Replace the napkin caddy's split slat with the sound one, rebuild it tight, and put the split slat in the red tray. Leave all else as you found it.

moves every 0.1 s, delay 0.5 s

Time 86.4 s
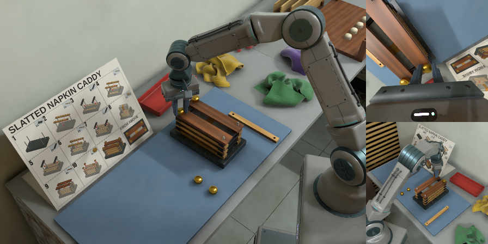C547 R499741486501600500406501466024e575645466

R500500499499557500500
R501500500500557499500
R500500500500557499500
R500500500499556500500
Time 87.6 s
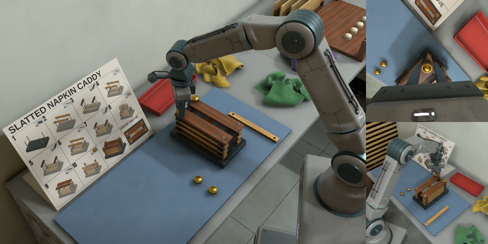C547 R499740486500600500494500600035e568641452

R500500500499556500500
R500501500499557500500
R500500500500557500500
R501500500500557500500
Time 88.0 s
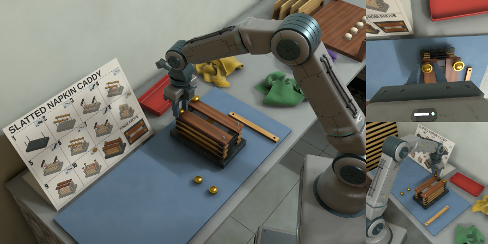C547 R499740486500600500570500571035e565641446

R500500500500557500500
R500500500500556500500
R500500500500556500500
R500500500499557500500
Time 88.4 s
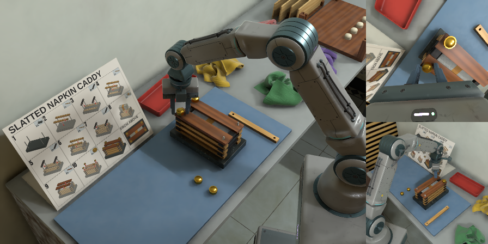C547 R499740486500600500599500485035e561641440

R500500500499557500500
R500500500500557500500
R500500500500553500500
R500500500500533500500
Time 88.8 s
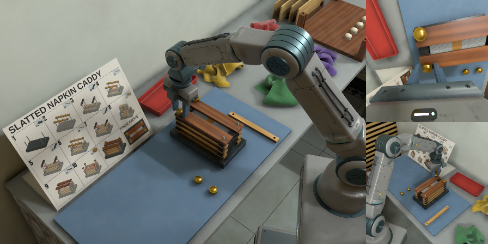C547 R499740486500600500564500423035e559642435

R500500501500512500500
hold
hold
R500500500500496500465
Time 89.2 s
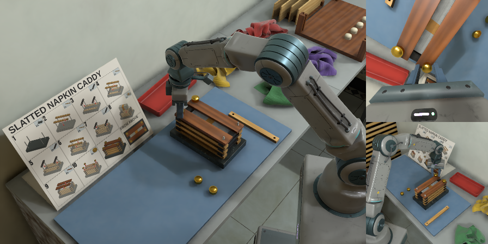C547 R499740485500600500476500403035e554645428

R500500500500489500500
R500500500500471500500
R500500500500454500500
R500500500501445500500
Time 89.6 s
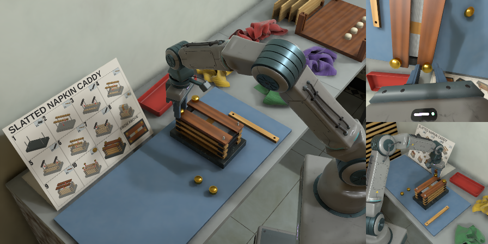C547 R499740486500600500457500410035e553645428

R500500500501443500500
R500500500501443500500
R500500500501443500500
R500499500500443500500
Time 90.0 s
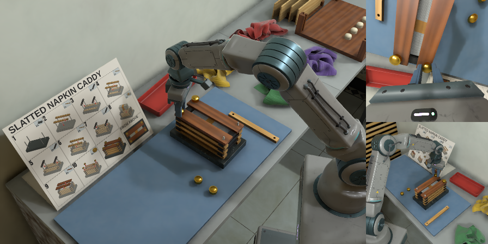C547 R499740486500600500486500401024e555644430

R500499500500443500500
R500499500500443501500
R500499500500444501500
R500499500500444501500
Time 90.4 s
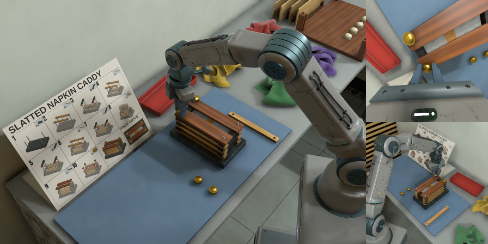C547 R499740486500600500555500416024e558642434

R500499500501443501500e510498515
R500499500501443501500
R500499500500443501500
R500499499500443500500
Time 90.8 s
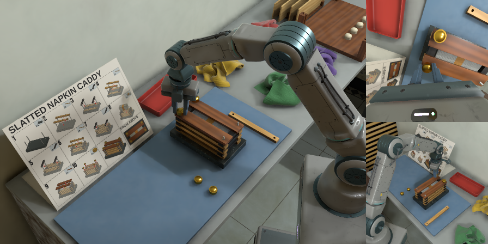C547 R499740486500600500599500485024e561641440

R500499499500443501500
R500499499500443501500
R500499499500443500500
R500499499501443500500
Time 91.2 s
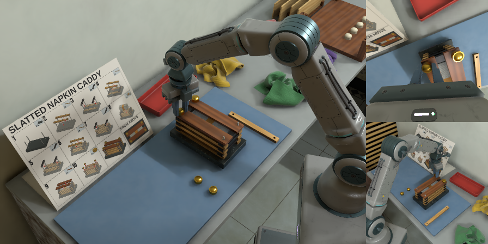C547 R499740486500600500571500571024e566641447

R500499499501443501500
R500499499500443501500
R500499499500443501500
R500498499501444501500
